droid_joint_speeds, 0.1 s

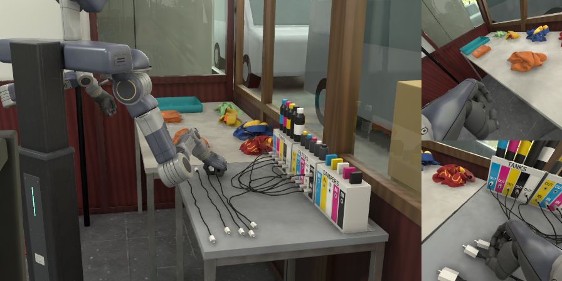R joints 69 28 -93 93 -5 -63 88, 525 -236 -3, 27 25 -93, 68 -74 0, 0, tips 17 37 106, 20 52 108, 7 44 64, -10 41 57, -22 41 52. L joints 79 69 -88 123 44 -75 72, 451 267 195, 11 -23 -97, -91 -42 0, 7, tips 18 -31 106, 18 -63 108, 7 -44 74, -10 -40 66, -21 -40 59. Torso joints 607. Base. Camera -1058 -1282 692, 80 54 -28, 56 -83 0

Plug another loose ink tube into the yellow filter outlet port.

[-0.22, 0.07, 0.42, 0.27, 0.11, -0.52, 0.19, 1.00, 0.000, 0.000, 0.000, 0.000, 0.000, 0.000, 0.000, 0.009, -0.008, 0.000, 0.000, 0.000, 0.000, 0.000, 0.000, 0.00, 0.00, 0.00, 0.00, 0.00, 0.00, 0.00, 0.93, 0.000, 0.000, 0.000, 0.000, 0.000, 0.000, 0.000, 0.000, 0.000, 0.000, 0.000, 0.000, 0.000, 0.000, 0.000, 0.000, 0.000, 0.000, 0.00]
